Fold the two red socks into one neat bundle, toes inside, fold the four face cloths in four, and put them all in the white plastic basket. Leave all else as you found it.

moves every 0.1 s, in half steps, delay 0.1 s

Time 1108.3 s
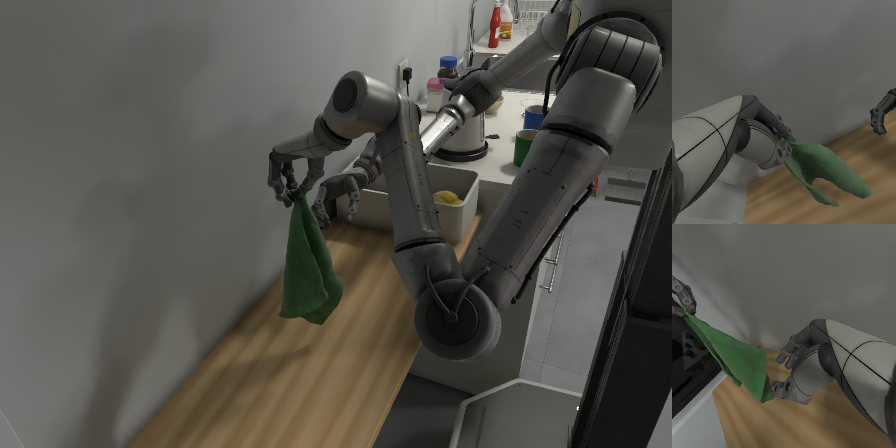C533 R491652494496540409400500505029t515528634i525574635m506573635r489574631e588619591 L476612451487599506591514462000t519450631i527440635m506439635r488444632e534621376

Lt502477488
Lt502477488
Lt502477488
Lt502477488
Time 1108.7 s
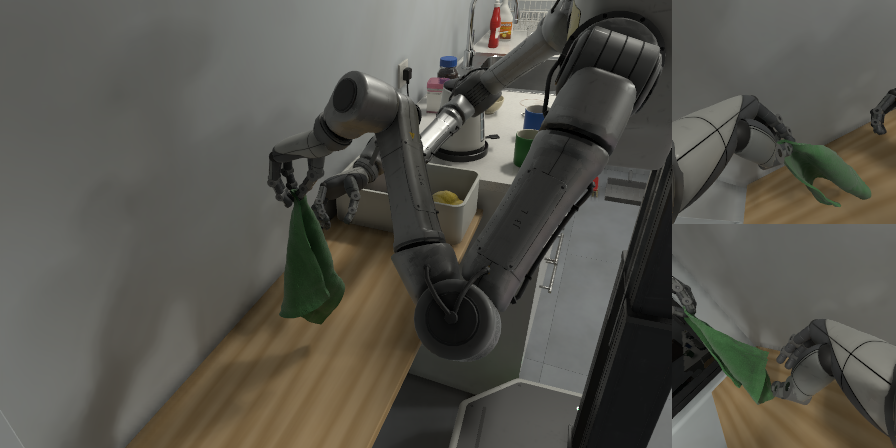C533 R491652494496540409400500505029t515528634i525574635m506573635r489574631e588619591 L476612451487599506591514462000t519450631i527440635m506439635r488444632e534621376

Lt502477488
Lt502477488
Lt502477488
Lt502477488
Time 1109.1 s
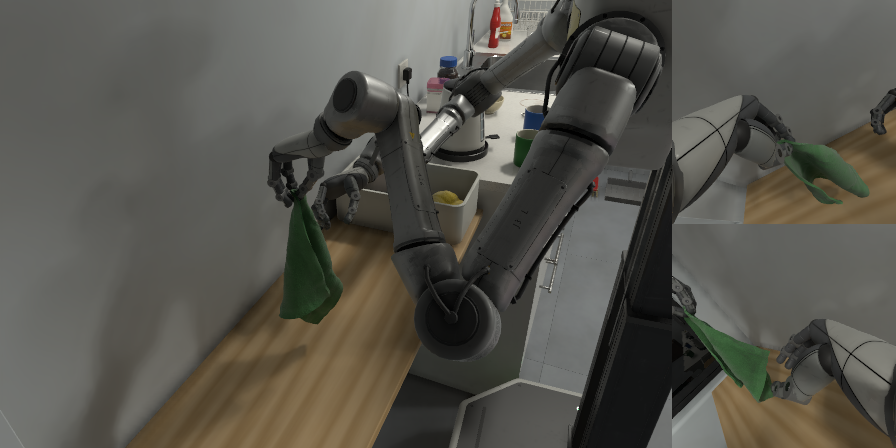C533 R491652494496540409400500505029t515528634i525574635m506573635r489574631e588619591 L476612451487599506591514462000t519450631i527440635m506439635r488444632e534621376

Lt502477488
Lt502477488
Lt502477488
Lt502477488
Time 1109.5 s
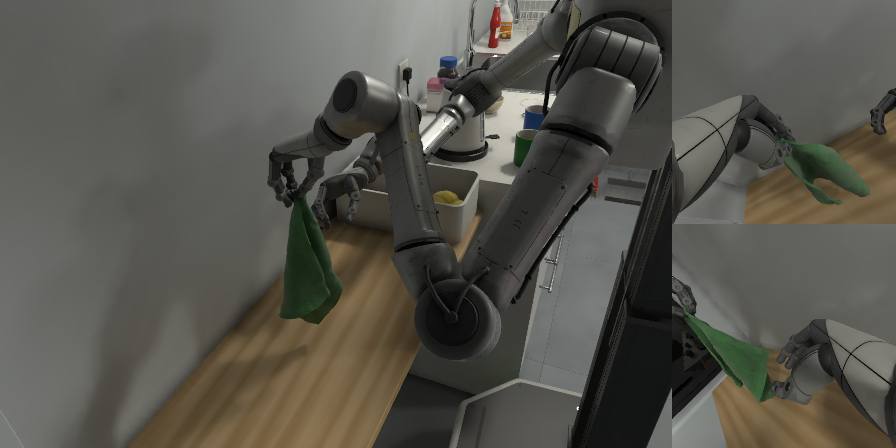C533 R491652494496540409400500505029t515528634i525574635m506573635r489574631e588619591 L476612451487599506591514462000t519450631i527440635m506439635r488444632e534621376

Lt502477488
Lt502477488
Lt502477488
Lt502477488
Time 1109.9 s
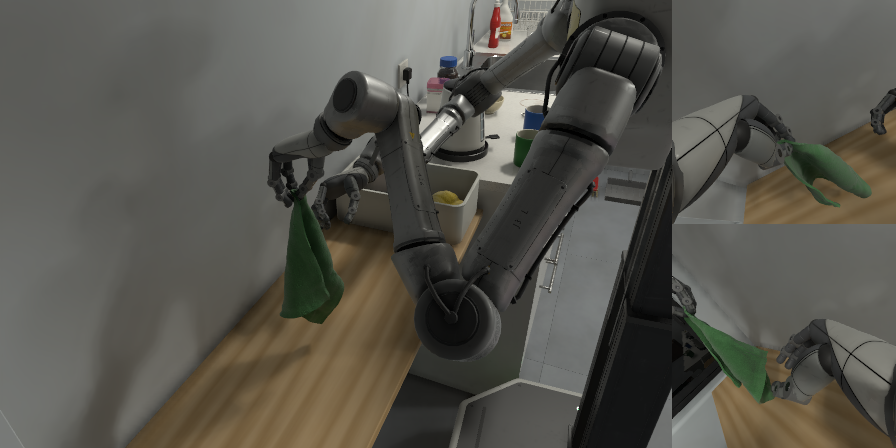C533 R491652494496540409400500505029t515528634i525574635m506573635r489574631e588619591 L476612451487599506591514462000t519450631i527440635m506439635r488444632e534621376

Lt502477488
Lt502477488
L504498502500502500500t502477488
L504498502500506500500t502477488
R502498501 L502496501499510502500t502477488
R500498500500498500500 L502496501499512502500t502477488
R500498500 L502498501500512500500t502477488
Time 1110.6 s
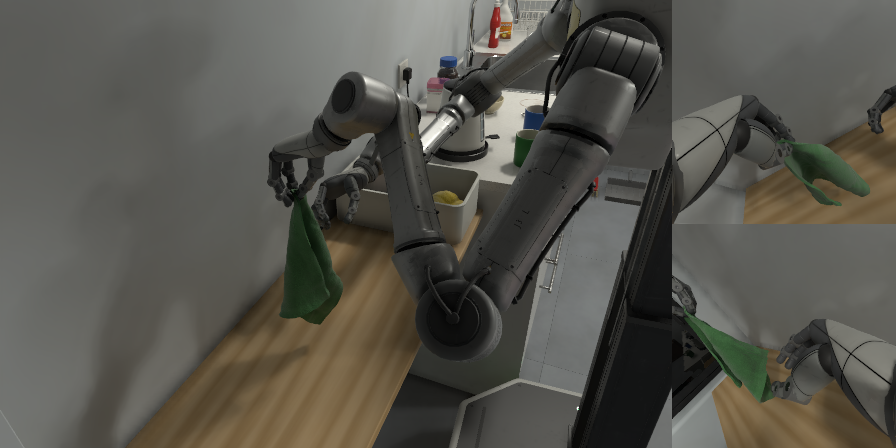C533 R491652494496540409400500504029t515528634i525574635m506573635r489574631e587618591 L476612451487599506589514457000t519450631i527440635m506439635r488444632e534620375

R499498502 L502498501500514500500t502477488
L502498501500516500500t502477488
R499500502500498500500 L502498501502518501500t502477488
L501498503502518501500t502477488
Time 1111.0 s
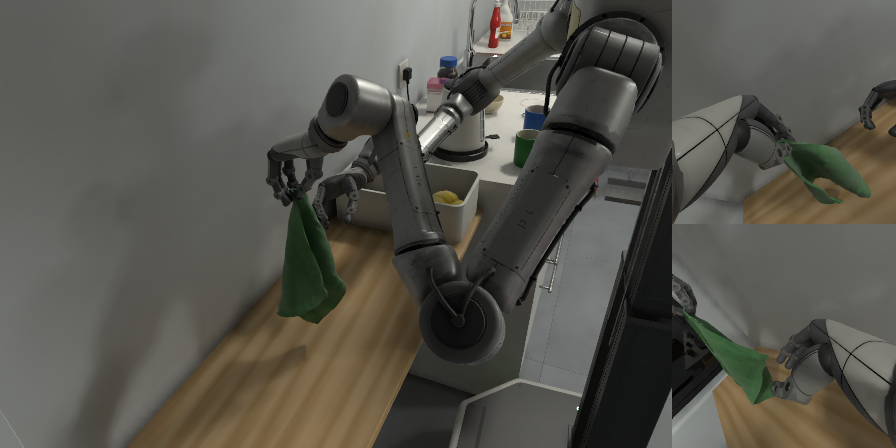C533 R490652494497540409400500504029t515528634i525574635m506573635r489574631e586617591 L475612451488599507584514448000t519450631i527440635m506439635r488444632e535619372

R500498500 L501498503500518500500t502477488
R500498500500498500500 L501496503500520500500t502477488r500501500
L501496503500520500500t502477488
R499500502502498501500 L500498500500520500500t502477488
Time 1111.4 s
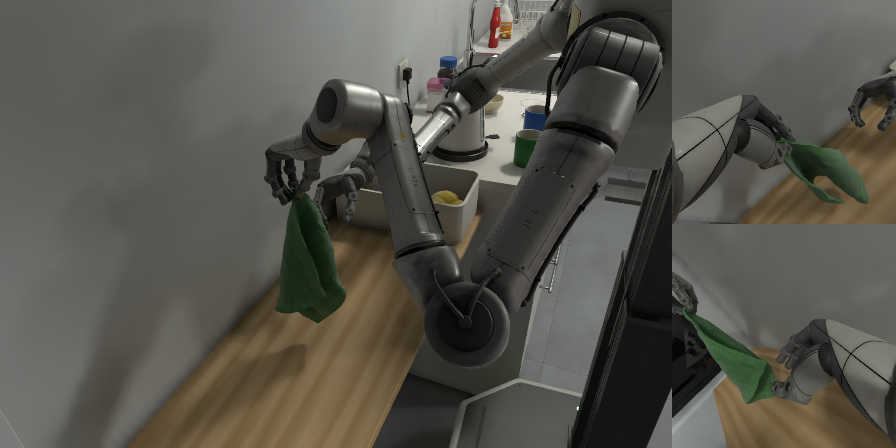C533 R489653494498540409400500502029t515528634i525574635m506573635r489574631e584616592 L475612452489599509576514437000t519450631i527440635m506439635r488445632e535617369

L502498501500522500500t502477488m500510495
R500500500500498500500 L501498503500522500500t502477488i494518492e497494496
R500500500 L501496503500522500500t502478488
R499498502500498500500 L500496504502524501500t502478489m500510496
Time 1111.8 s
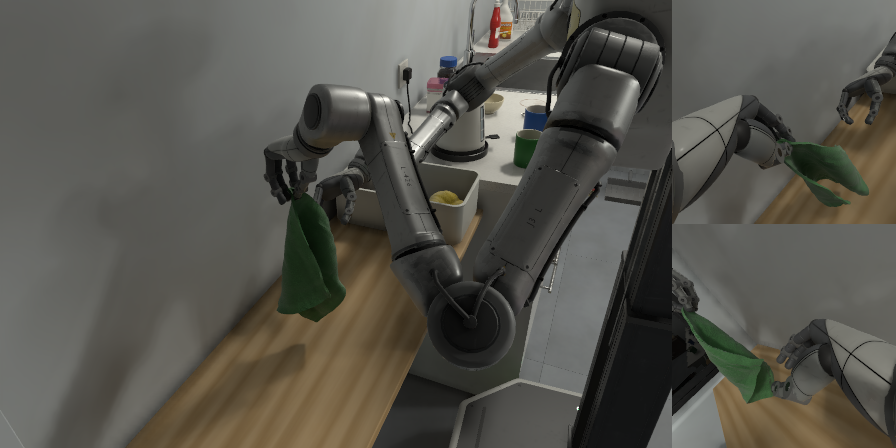C533 R489653494499541409400500501029t515528634i525574635m506573635r489574631e583614592 L475612452491599510565514426000t519449631i526439636m506440635r488445632e535615367

R499498502 L501498503502524501500t502478488
R498498499500498500500 L499498502500524500500t502477488
R499500497 L501498503500524500500t502477488i497521491
R500500500500498500500 L501498503500524500500t502477488
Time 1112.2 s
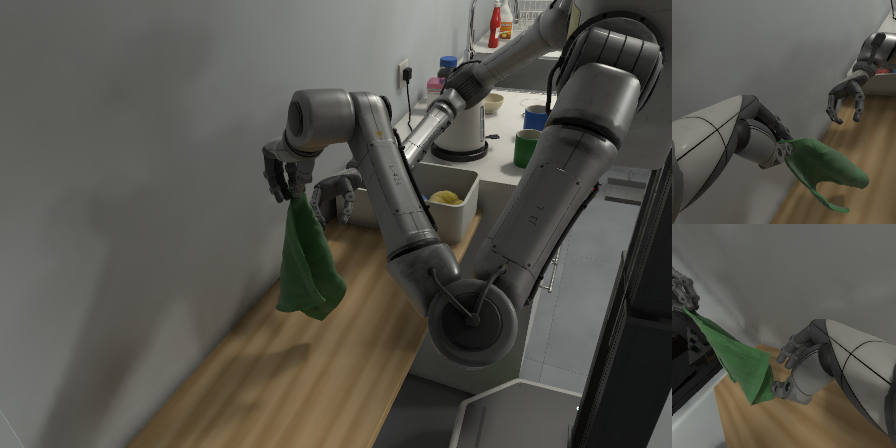C533 R488653494501541409400500499029t515528634i525574635m506573635r489574631e581613592 L474612453492599512551514415000t519450631i524438636m506441635r488445632e534612365

R499500502 L501498503500524500500t502477488
R499498502499498502500 L499496502500524500500t502477488
R500500500 L499496502500524500500t502477488
R501500498500498500500 L501496503500524500500t502477488
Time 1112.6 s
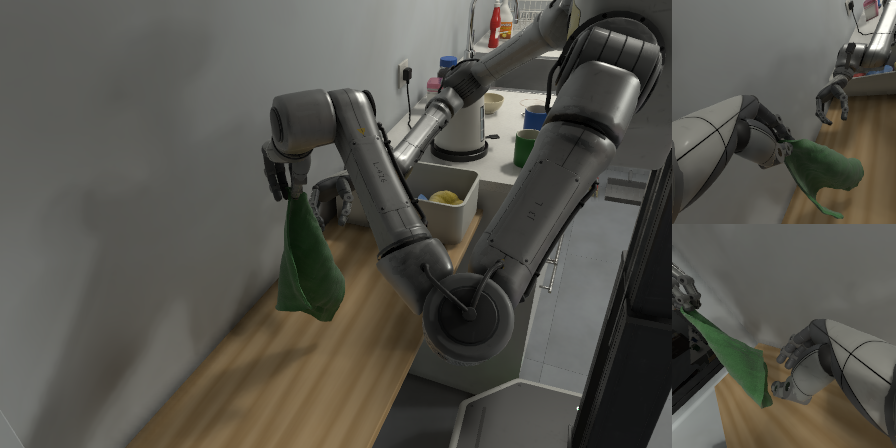C533 R487654494502541409400500498029t515528634i525574635m506573635r489574631e580612591 L473612453495599513535514408000t519450631i527439636m506440635r488445632e532608365

R501500498 L501496503500524500500t502477488
R500498500500498500500 L501496503500522500500t502477488
R500500500 L501498503500522500500t502477488
R498500499500498500500 L501498503500522500500t502477488
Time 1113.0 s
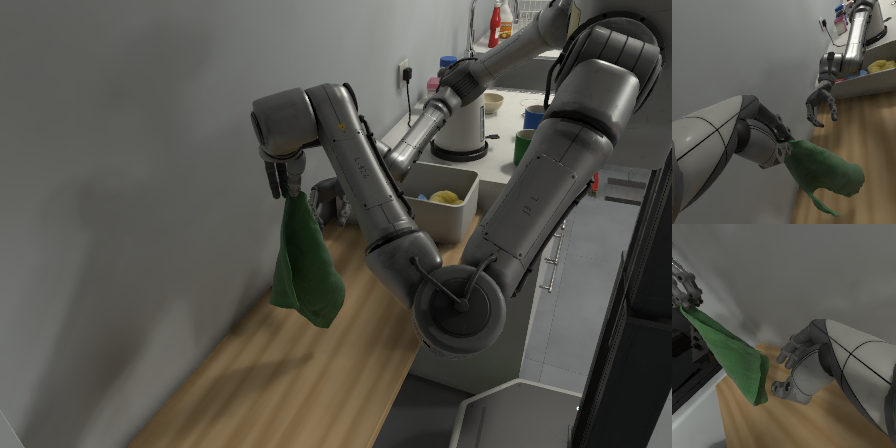C533 R487654494503541409400500497029t515528634i525574635m506573635r489574631e578611591 L473612453497599514519514403000t519449631i527439636m506440635r488445632e529606365

L499498502500522500500t502477488
R501498498502498501500 L499498502500520500500t502477488e481498517
R501500498 L501498503500520500500t502477488m500510495
R501498498500498500500 L501496503500518500500t502477488r500501500
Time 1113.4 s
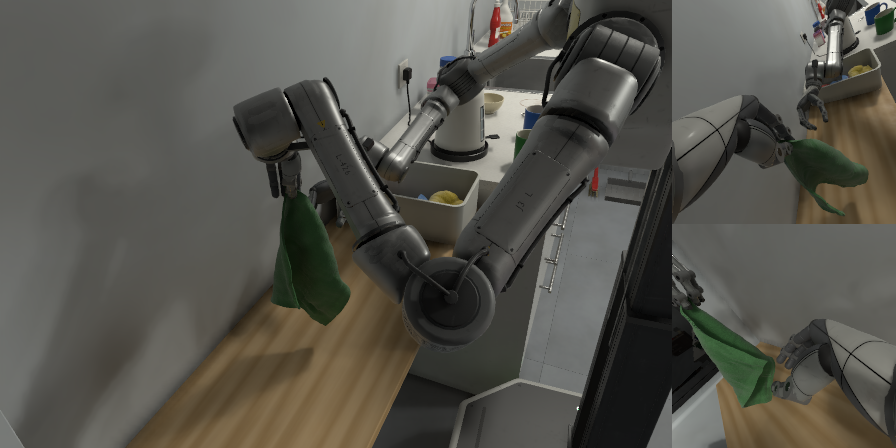C533 R486654493504541409400500496029t515528634i525574635m506573635r489574631e577610591 L472612453499599514504514401000t519449631i527439636m506440635r488445632e526605367

R501498498 L501496503500518500500t502477488
L501498503500518500500t502477488
R500500500500498500500 L503498504500516500500t502477488
L504498502500514500500t502477488
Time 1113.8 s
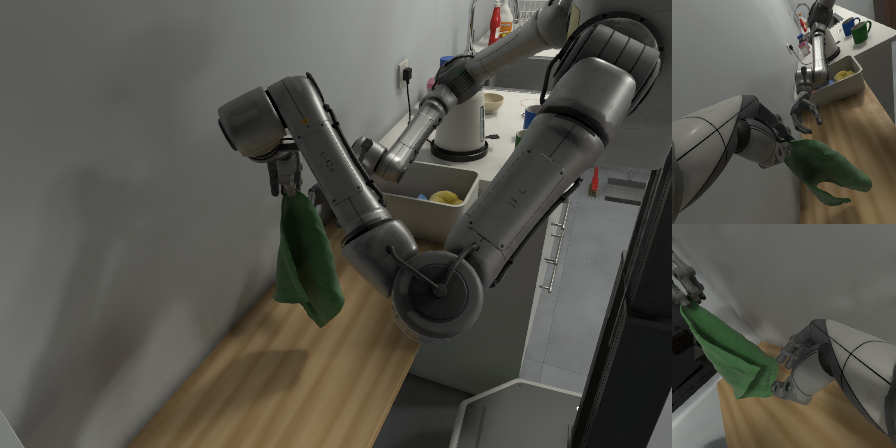C533 R486654493505541409400500495029t515528634i525574635m506573635r489574631e575608591 L472612454501599514491514401000t519449631i527439636m506440635r488446632e523603369

R501498498 L502496501500514500500t502477488
L501496503500512500500t502477488
R503498499 L501498503498510499500t502477488
R502498501499498502500 L504498502498508499500t502477488
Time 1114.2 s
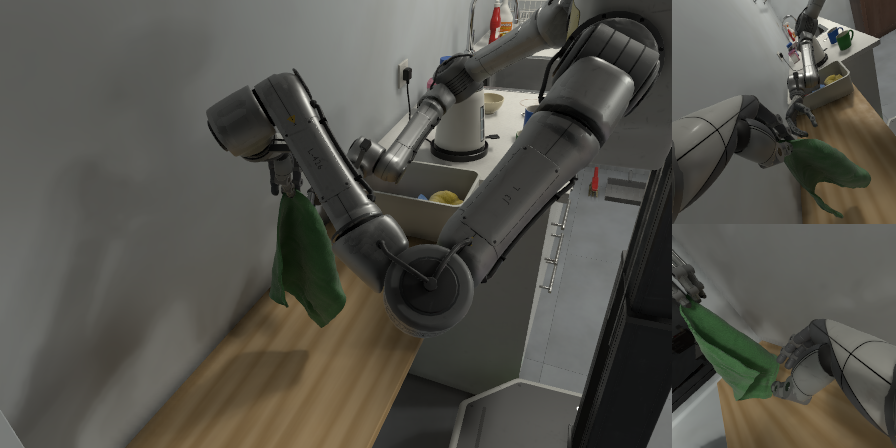C533 R485655492505541409400500494029t515528634i525574635m506573635r489574631e575608590 L472612454502599514482514403000t519449631i527439636m506440635r488446632e521602371

Lt502477488
R504498502500500500500 Lt502477488
Lt502477488
Lt502477488
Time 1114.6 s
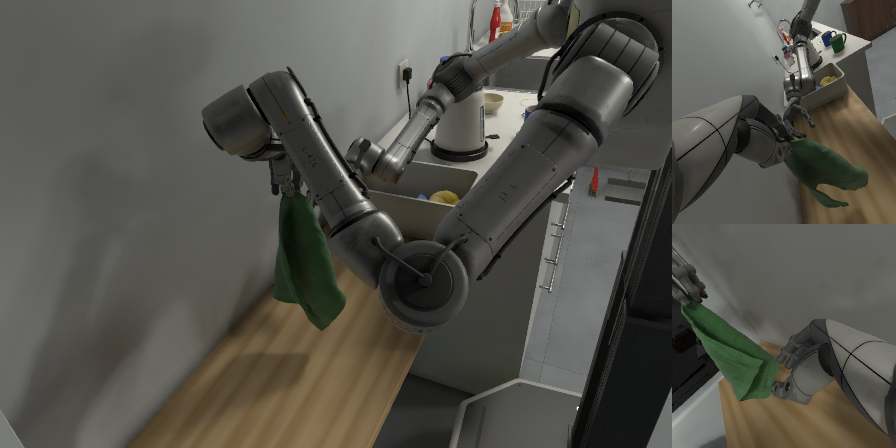C533 R485655492506541409400500494029t515528634i525574635m506573635r489574631e574608590 L472612454503599514479514403000t519449631i527439636m506440635r488446632e520602371

Lt502477488
Lt502477488
Lt502477488
R503498499 Lt502477488
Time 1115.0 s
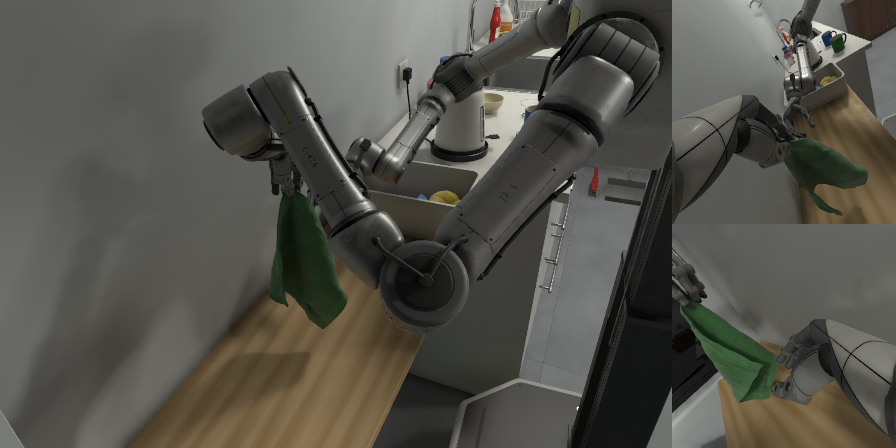C533 R485655493506541409400500494029t515528634i525574635m506573635r489574631e574608590 L472612454503599514479514403000t519449631i527439636m506440635r488446632e520602371

Lt502477488
Lt502477488i495520491
Lt502477488
Lt502477487
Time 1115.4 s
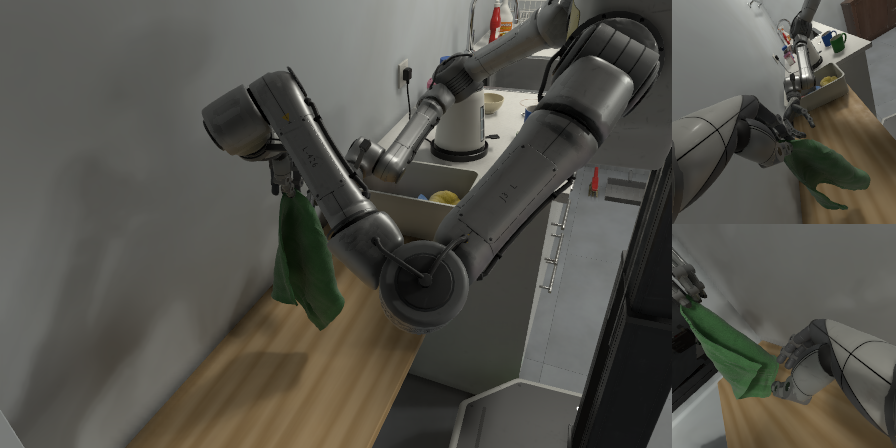C533 R485655492506541409400500494029t515528634i525574635m506573635r489574631e574608590 L472612454503599514479514403000t519449631i529440635m506440635r488446632e520602371

Lt502477488i492518492
Lt502477488i491517493
Lt502477488
Lt502477488
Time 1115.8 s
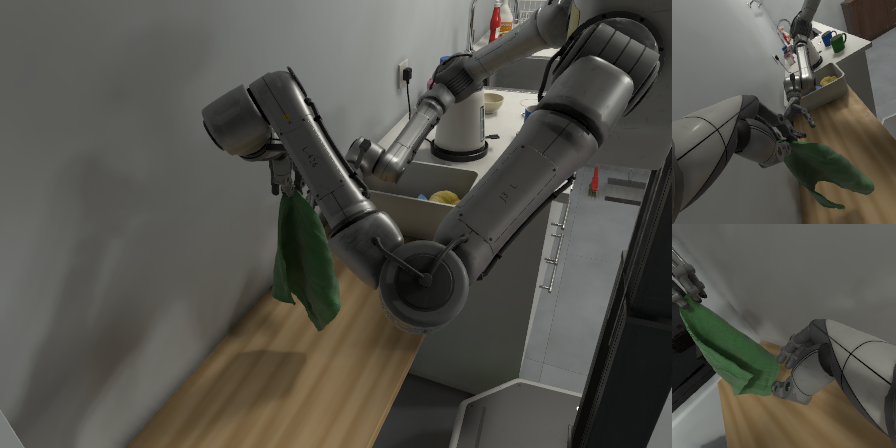C533 R485655492506541409400500494029t515528634i525574635m506573635r489574631e574608590 L472612454503599514479514403000t519449631i529441636m506440635r488446632e520602371

Lt502477488i493519491m500511495
Lt502477488
Lt502477488
Lt502476487i500523490
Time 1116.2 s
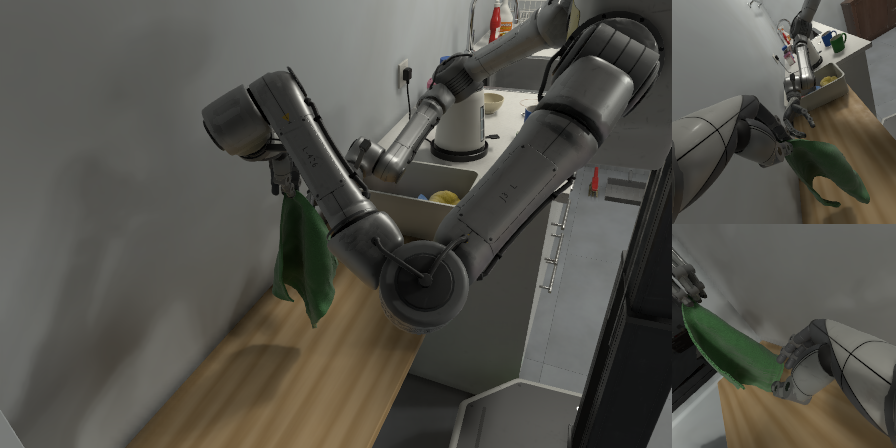C533 R485655492506541409400500494029t515528634i525574635m506573635r489574631e574608590 L472612454503599514479514403000t519449632i520438636m505442634r488446632e520602371

Lt502476487
Lt502476487
Lt502476487
Lt502476487
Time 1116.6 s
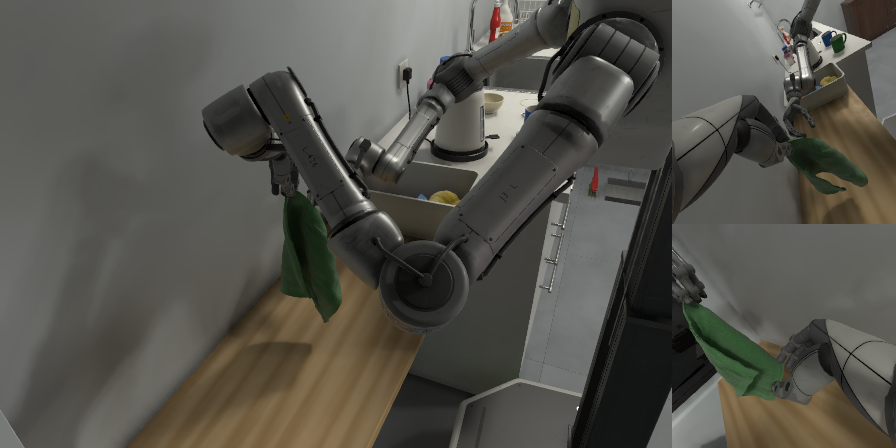C533 R485655492506541409400500494029t515528634i525574635m506573635r489574631e574608590 L472612454503599514479514403000t519449632i520438636m505443634r488446632e520602371

Lt502476487
Lt502476487
Lt502476487
Lt502476487
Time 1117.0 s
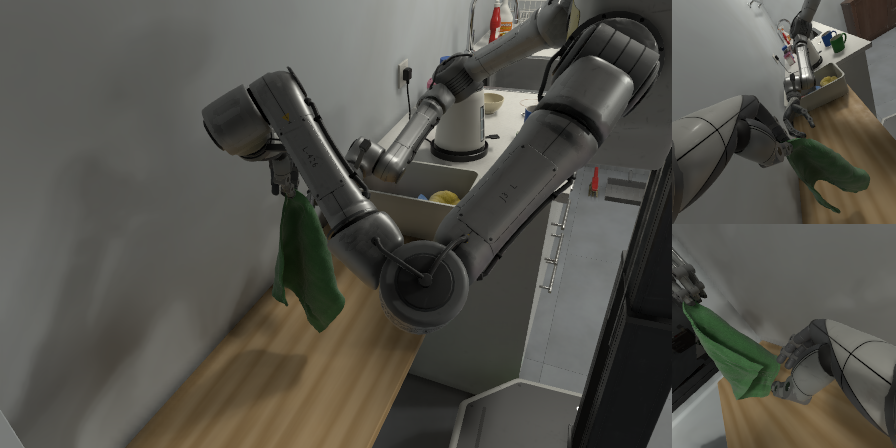C533 R485655492506541409400500494029t515528634i525574635m506573635r489574631e574608590 L472612454503599514479514403000t519449632i520438636m505443634r488446632e520602371

Lt502476487
Lt502476487
Lt502476487
Lt502476487
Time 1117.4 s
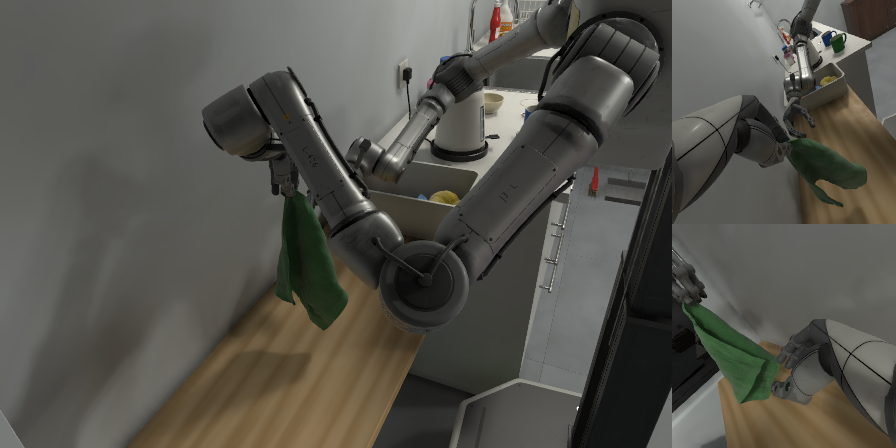C533 R485655492506541409400500494029t515528634i525574635m506573635r489574631e574608590 L472612454503599514479514403000t519449632i520438636m505443634r488446632e520602371

Lt502476487
Lt502476487
Lt502476487
Lt502476487
